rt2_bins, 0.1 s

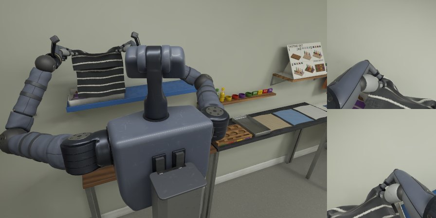R 647 -1 1617, 60 76 -26, 79 -50 36, 0, tips 15 39 125, 16 52 126, 7 45 63, -10 43 56, -22 42 51. L 650 215 1617, 58 -77 -26, -80 -48 -35, 0, tips 15 -40 126, 16 -53 126, 7 -45 63, -10 -43 56, -22 -42 51. Base. Camera -455 174 1816, 83 -32 -45, -37 -93 -1

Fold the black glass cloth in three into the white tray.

0 133 132 128 129 127 127 255 128 128 128 128 128 128 128 128 128 128 128 128 128 128 128 133 132 127 127 128 130 255 128 128 128 128 128 128 128 128 128 128 128 128 128 128 128 128 128 128
